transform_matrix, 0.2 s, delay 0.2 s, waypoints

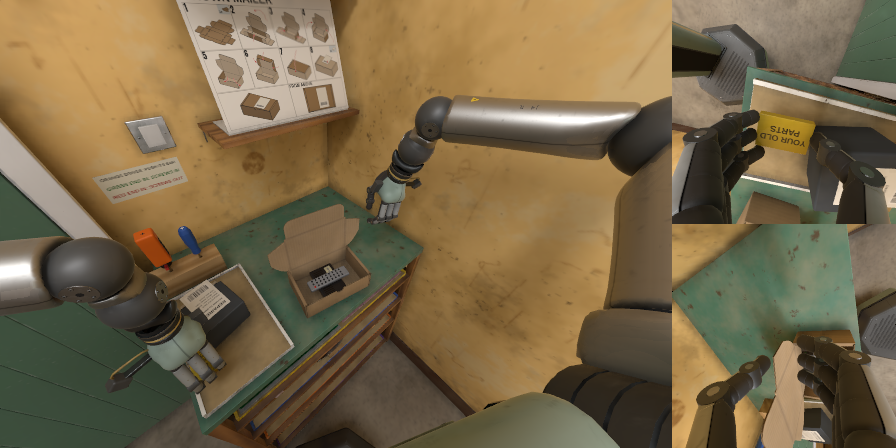R 618 -280 1050, 28 20 -94, -94 -12 -31, 30, tips 0 -25 145, 23 23 147, 0 23 147, -23 22 147. L 372 202 941, -3 -2 -100, 82 57 -3, 60, tips 0 39 145, 23 -36 147, 0 -39 147, -23 -30 146. Base. Head -16 41. Camera 136 -23 1466, 72 -21 -66, -28 -96 0
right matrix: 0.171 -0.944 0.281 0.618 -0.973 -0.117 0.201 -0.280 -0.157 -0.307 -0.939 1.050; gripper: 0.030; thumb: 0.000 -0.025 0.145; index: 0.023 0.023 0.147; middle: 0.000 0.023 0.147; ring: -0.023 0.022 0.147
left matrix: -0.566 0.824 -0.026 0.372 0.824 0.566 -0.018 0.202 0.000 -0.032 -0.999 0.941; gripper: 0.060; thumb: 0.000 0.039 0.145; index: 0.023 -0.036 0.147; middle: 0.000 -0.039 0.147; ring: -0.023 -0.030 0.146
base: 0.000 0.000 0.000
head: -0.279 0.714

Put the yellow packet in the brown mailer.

right matrix: 0.171 -0.944 0.280 0.618 -0.973 -0.117 0.201 -0.279 -0.157 -0.307 -0.939 1.050; index: 0.023 0.024 0.147
left matrix: -0.685 0.728 -0.024 0.384 0.729 0.684 -0.023 0.176 0.000 -0.033 -0.999 0.968; gripper: 0.045; thumb: 0.000 0.030 0.144; index: 0.023 -0.030 0.146; middle: 0.000 -0.031 0.147; ring: -0.023 -0.029 0.146
base: 0.000 0.000 -0.001
